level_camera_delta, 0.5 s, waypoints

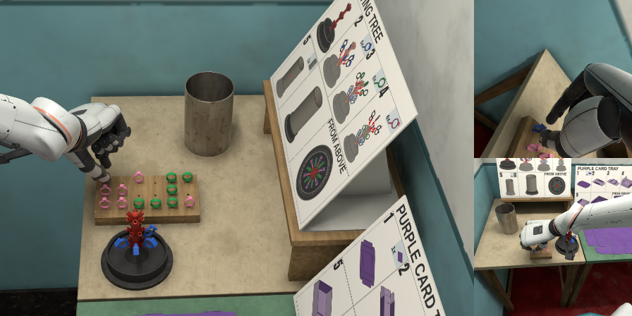R -193 1087 1090, 34 94 10, -5 -9 99, 2, tips 22 49 177, 22 83 178, 9 62 105, -14 57 94, -30 55 85. Base. Camera 1157, 4 69 72, 100 -6 0

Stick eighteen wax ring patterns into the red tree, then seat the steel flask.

R500512500500500500501t500500500i500501501m500500500r500500500l500500500 B500500500
